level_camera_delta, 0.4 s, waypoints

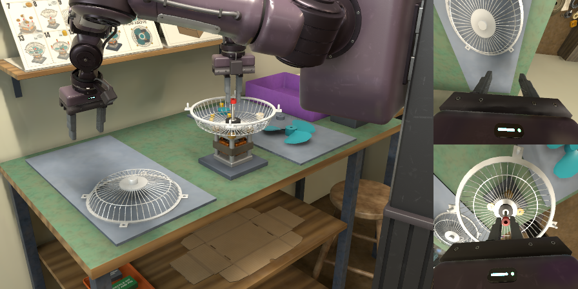R 42 379 1173, 0 100 -1, 98 0 17, 18. L -319 392 975, -19 96 22, -75 0 -66, 60. Base. Camera 589, 0 41 91, 100 1 0

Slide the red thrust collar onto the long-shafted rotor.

R500502500500500500483 L500500500500500500500 B500500500
